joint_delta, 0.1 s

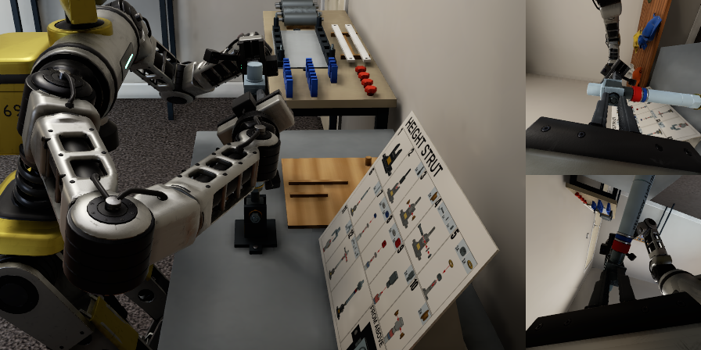R joints 71 70 -82 131 -5 28 53, 324 -43 290, 1 100 0, -87 1 -50, 16. L joints 22 45 -22 130 -59 49 -145, 324 39 291, -1 -100 0, 9 0 -100, 17. Torso joints 335. Base. Camera 308 -1038 669, 3 89 -46, 100 -3 0

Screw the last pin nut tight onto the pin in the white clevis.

R496500503500495500487484 L505507494501501497525515 B500500500
